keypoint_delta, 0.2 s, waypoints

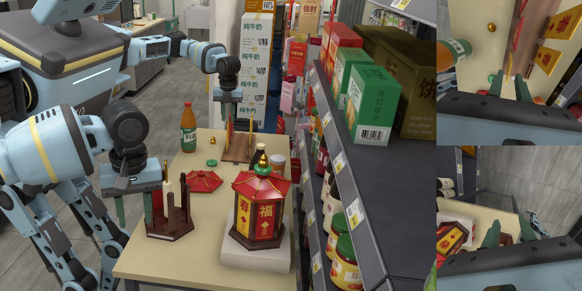R -159 460 592, 0 100 0, -95 0 -31, 39. L 49 543 1344, 2 100 -1, 99 -2 -15, 25. Base. Camera 701, 1 44 90, 100 -2 0

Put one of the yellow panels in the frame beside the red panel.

R500500500 L500514500 B500500500
